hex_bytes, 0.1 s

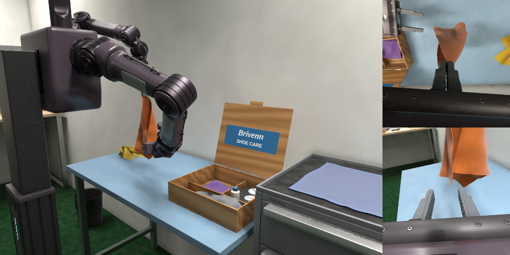R -191 343 1181, -49 24 84, 87 0 50, 40. L -227 117 1312, 9 99 -10, -56 13 82, 2. Base. Camera 523, 0 21 98, 100 0 0

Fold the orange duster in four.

805810839800800800A8D800800800800800800FFF800800800
